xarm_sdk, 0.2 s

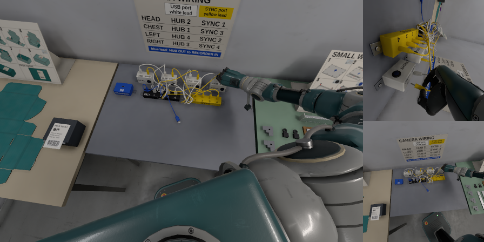R 562 -402 106, 85 -27 -46, 32 95 3, 0, tips 18 35 107, 18 56 109, 7 45 63, -10 43 56, -22 42 50. Base. Head -18 65. Camera 110 -25 742, 39 -13 -91, -31 -95 0
arm.set_servo_cartesian([562.2, -402.2, 106.1, 176.2, 62.6, 157.8])
arm.set_gripper_position(4)
arm.move_thumb(18.0, 35.2, 106.6)
arm.move_index(18.4, 56.3, 108.6)
arm.move_middle(6.5, 45.1, 62.6)
arm.move_ring(-10.0, 43.4, 55.5)
arm.move_little(-21.8, 41.7, 50.3)
base.move(0.0, 0.0, 0.0)
head.move(-18.1, 65.4)

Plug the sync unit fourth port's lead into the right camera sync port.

arm.set_servo_cartesian([561.5, -403.4, 99.4, 176.0, 63.7, 157.7])
arm.set_gripper_position(5)
arm.move_thumb(18.9, 43.2, 102.5)
arm.move_index(20.1, 47.4, 103.5)
arm.move_middle(6.6, 45.2, 62.6)
arm.move_ring(-10.2, 43.7, 55.3)
arm.move_little(-21.4, 41.7, 50.3)
